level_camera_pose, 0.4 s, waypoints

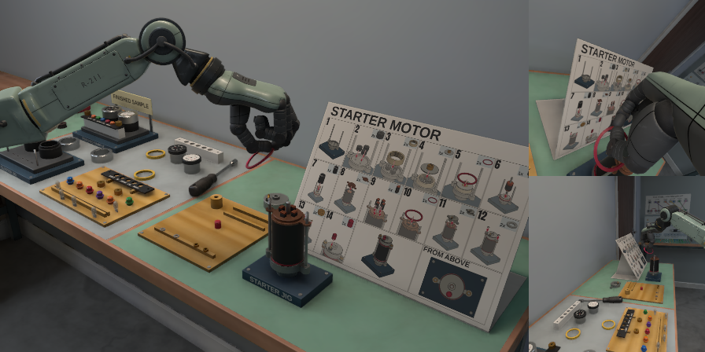R 13 368 883, 23 97 -1, 97 -23 -3, 0, tips 22 47 130, 26 63 132, 8 54 78, -14 51 69. Base. Camera 580, 0 42 91, 100 1 0
R503592471523597499597477497000t500500500i500500500m500500500r500500500 B500500500

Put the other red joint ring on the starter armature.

R515593451520598505595479525000t501505497i501495497m500499501
